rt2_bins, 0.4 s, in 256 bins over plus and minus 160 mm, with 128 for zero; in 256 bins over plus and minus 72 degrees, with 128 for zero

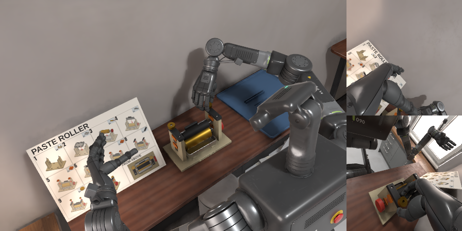R 510 -52 167, 0 1 -100, -51 86 0, 34, tips 15 22 125, 21 71 125, 4 72 126, -13 72 122, -27 74 109. L 355 366 360, 47 -88 6, -88 -47 -3, 96, tips 15 12 123, 21 -106 124, 4 -106 125, -13 -107 122, -28 -104 102. Base. Camera -253 456 1002, 66 -30 -69, -51 -85 -11

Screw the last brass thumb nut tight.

0 128 128 128 129 128 146 232 128 133 128 128 123 128 128 121 128 128 122 128 128 122 128 128 128 128 128 128 128 0 128 128 128 128 128 128 128 128 128 128 128 128 128 128 128 128 128 128
